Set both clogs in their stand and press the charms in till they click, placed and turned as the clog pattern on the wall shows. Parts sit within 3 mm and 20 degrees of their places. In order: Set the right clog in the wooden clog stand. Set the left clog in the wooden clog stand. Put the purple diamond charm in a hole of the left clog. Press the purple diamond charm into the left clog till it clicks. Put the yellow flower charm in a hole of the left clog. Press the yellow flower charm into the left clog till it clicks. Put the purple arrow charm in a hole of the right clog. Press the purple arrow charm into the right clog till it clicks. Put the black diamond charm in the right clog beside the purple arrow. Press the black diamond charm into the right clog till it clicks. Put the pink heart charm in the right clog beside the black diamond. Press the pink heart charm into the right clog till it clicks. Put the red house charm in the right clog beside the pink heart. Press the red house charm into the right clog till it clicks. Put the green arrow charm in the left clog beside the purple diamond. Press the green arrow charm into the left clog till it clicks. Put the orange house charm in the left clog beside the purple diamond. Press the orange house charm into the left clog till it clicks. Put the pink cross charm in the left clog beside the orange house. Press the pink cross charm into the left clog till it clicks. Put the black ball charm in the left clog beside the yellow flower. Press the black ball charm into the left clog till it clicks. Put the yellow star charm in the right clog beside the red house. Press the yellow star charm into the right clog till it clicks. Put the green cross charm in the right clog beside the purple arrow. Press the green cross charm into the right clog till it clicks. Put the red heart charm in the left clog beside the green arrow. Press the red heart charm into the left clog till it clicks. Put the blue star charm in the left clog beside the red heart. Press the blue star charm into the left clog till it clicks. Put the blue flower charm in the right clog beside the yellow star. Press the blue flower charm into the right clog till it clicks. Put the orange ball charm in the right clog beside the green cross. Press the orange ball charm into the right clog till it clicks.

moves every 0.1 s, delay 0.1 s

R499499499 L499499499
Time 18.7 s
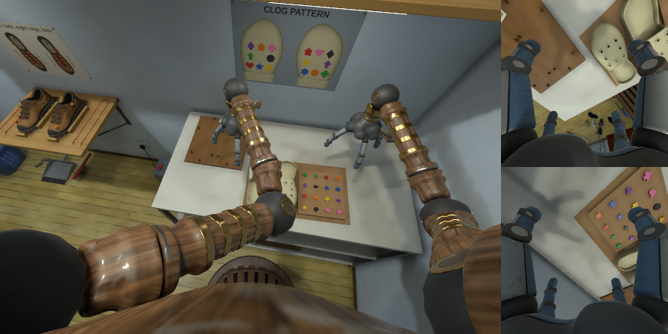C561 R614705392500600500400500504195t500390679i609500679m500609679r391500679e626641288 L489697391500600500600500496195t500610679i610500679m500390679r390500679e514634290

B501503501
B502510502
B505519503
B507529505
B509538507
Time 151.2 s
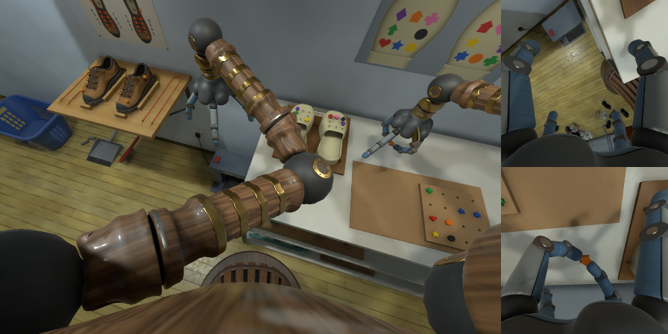C561 R640683378500600500458500591018t500481663i637500665m500519663r363500665e664566285 L474649384500600500600500496195t500610679i610500679m500390679r390500679e529605300

R452497528e480507537
R453496529e478506537
R453499528e476508537
R452498529e473509538
R452498529e472511536
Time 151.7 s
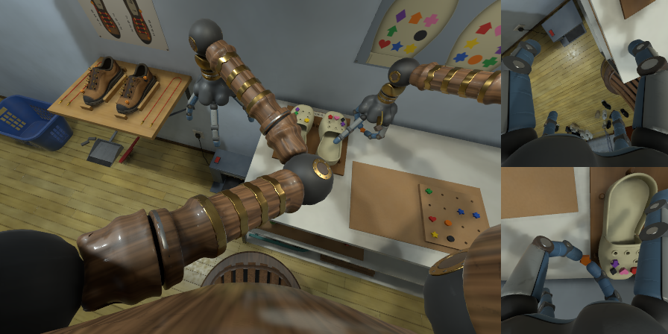C561 R615682395500600500457500590018t500481663i637500665m500519663r363500665e653567305 L474650384500600500600500496195t500610679i610500679m500390679r390500679e529605299

R452498528e470509535
R453499528501501500500e468509534
R453498529e465509534
R452499528e462511534
R452499528e460510532
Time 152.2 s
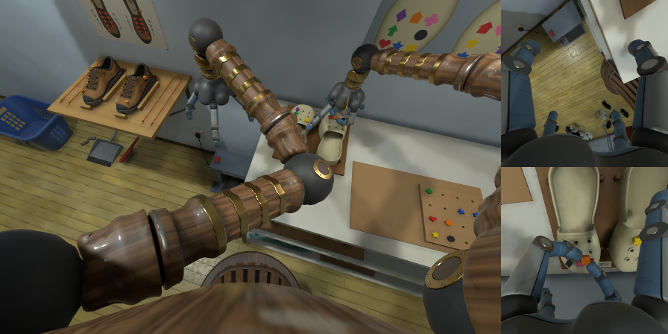C561 R589682411500600500458500591018t500481663i637500665m500519663r363500665e637571324 L474649383500600500600500496195t500610679i610500679m500390679r390500679e530605299

R453498528m500498500e457511532
R454499528e456510528
R457501525e456511526
R468503518
R481505511
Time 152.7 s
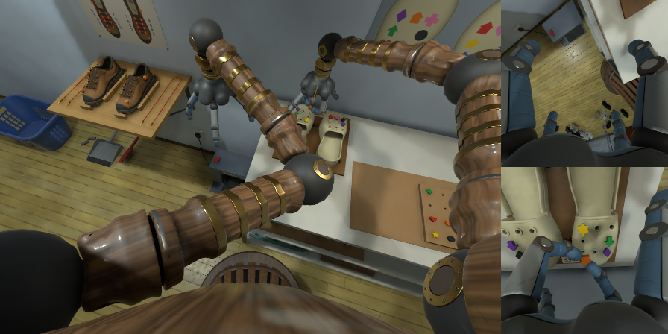C561 R566683426500600499458500591018t500481663i637500665m500519664r363500665e615575339 L474649383500600500600500496195t500610679i610500679m500390679r390500679e530605299

R492503504
R497501500
hold
hold
R499503499
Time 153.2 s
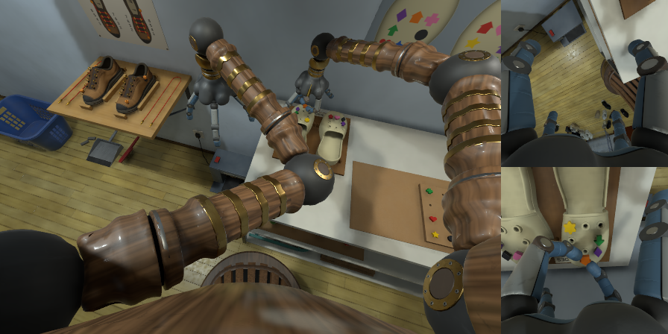C561 R562684428500600500458500591018t500481663i637500665m500519664r363500665e609577342 L474649383500600500600500496195t500610679i610500679m500390679r390500679e530605299

R500508500
R500511500
R500509500
R499506499
R499504498
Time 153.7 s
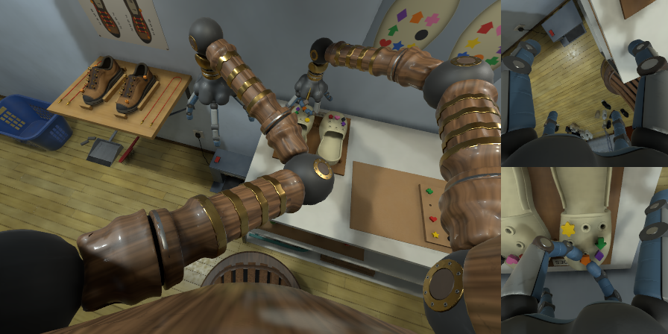C561 R563689429500600500458500591018t500481663i637500665m500519664r363500665e608580342 L474649383500600500600500496195t500610679i610500679m500390679r390500679e530605299

R499503498
R499503499
Rm500498497
hold
hold
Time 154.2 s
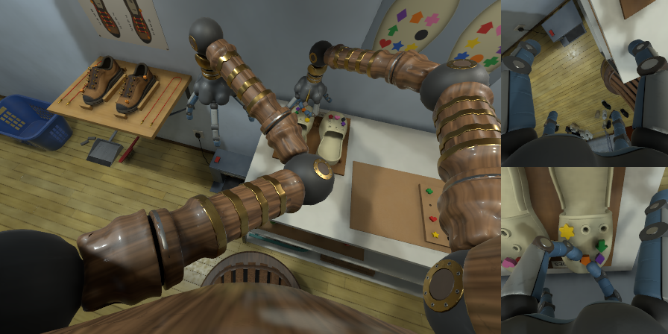C561 R563691429500600500458500591018t500481663i637500665m500519663r363500665e608582342 L474649383500600500600500496195t500610679i610500679m500390679r390500679e530605299

hold
Ri503500498m500499500
Rt500501500i501500499r499500499
Rt500499500i499500500m500501500r499500500
Rt500498500i499500501m500501500
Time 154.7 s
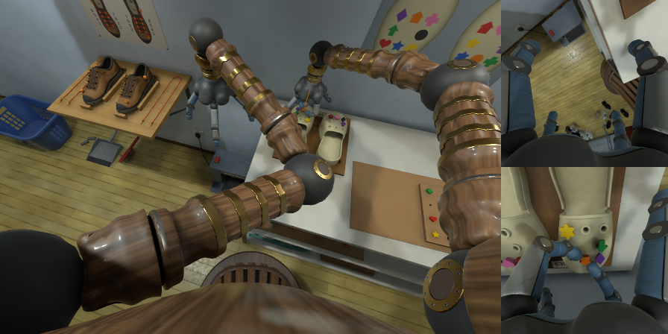C561 R563691429500600500458500591019t500481663i638500665m500519663r364500666e608582342 L474649383500600500600500496195t500610679i610500679m500390679r390500679e530605299

Rt500497500i498500502m500502500r499500499
Ri497500502m500503500
Rt500498500i502500498m500502500r497500498
Ri507500494r494500496
Ri510500492m500501500r494500495
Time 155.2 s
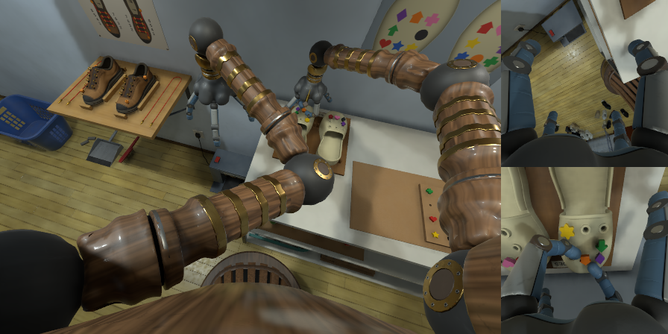C561 R563691429500600500458500591025t500478663i636500666m500522663r361500664e608582342 L474649383500600500600500496195t500610679i610500679m500390679r390500679e530605299

R499494499i507500494r495500496
R499490500i504500496e496495502
R496490505i502500498r497500497
R492494511r498500498
R491499511499500500500i501500499
